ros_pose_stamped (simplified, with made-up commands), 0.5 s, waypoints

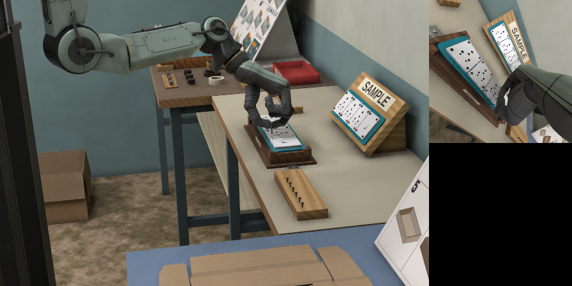R 493 164 58, 10 -42 -90, 97 23 0, 0, tips 22 47 129, 25 65 131, 8 53 85, -13 49 76. Base. Camera 528 -1388 619, -10 93 -36, 99 9 -4
pose: {position: {x: 0.4929, y: 0.1643, z: 0.0581}, orientation: {x: 0.604, y: 0.765, z: -0.138, w: 0.175}}
gripper: {position: 0.0000}
thumb: {thumb_x: 0.0219, thumb_y: 0.0469, thumb_z: 0.1290}
index: {index_x: 0.0248, index_y: 0.0650, index_z: 0.1309}
middle: {middle_x: 0.0083, middle_y: 0.0529, middle_z: 0.0855}
ring: {ring_x: -0.0132, ring_y: 0.0485, ring_z: 0.0759}
base: {forward: 0.0000, left: 0.0000, turn_left: 0.000}

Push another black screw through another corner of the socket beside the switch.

pose: {position: {x: 0.4924, y: 0.1572, z: 0.0552}, orientation: {x: 0.604, y: 0.766, z: -0.138, w: 0.173}}
thumb: {thumb_x: 0.0227, thumb_y: 0.0484, thumb_z: 0.1290}
index: {index_x: 0.0251, index_y: 0.0641, index_z: 0.1300}
middle: {middle_x: 0.0082, middle_y: 0.0528, middle_z: 0.0855}
ring: {ring_x: -0.0132, ring_y: 0.0485, ring_z: 0.0762}
base: {forward: -0.0002, left: 0.0000, turn_left: 0.000}
